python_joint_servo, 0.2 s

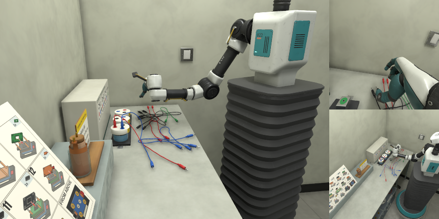R joints 15 18 79 -52 -99 116, 412 -534 156, 17 -60 -78, -52 -73 44, 42, tips 15 7 119, 15 86 121, 6 43 74, -10 40 66, -21 39 60. Torso joints 452. Base. Camera 896 735 512, -42 -85 -33, -90 45 0
arm.servo_j([0.270, 0.319, 1.382, -0.912, -1.724, 2.026])
arm.gripper.move(0.042)
arm.move_thumb(0.015, 0.007, 0.119)
arm.move_index(0.015, 0.086, 0.121)
arm.move_middle(0.006, 0.043, 0.074)
arm.move_ring(-0.010, 0.040, 0.066)
arm.move_little(-0.021, 0.039, 0.060)
torso.move(0.452)
base.move(0.000, 0.000, 0.000)

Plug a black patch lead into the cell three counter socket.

arm.servo_j([0.282, 0.363, 1.360, -0.773, -1.851, 2.235])
arm.gripper.move(0.043)
arm.move_index(0.015, 0.085, 0.120)
arm.move_ring(-0.010, 0.041, 0.065)
arm.move_little(-0.021, 0.039, 0.059)
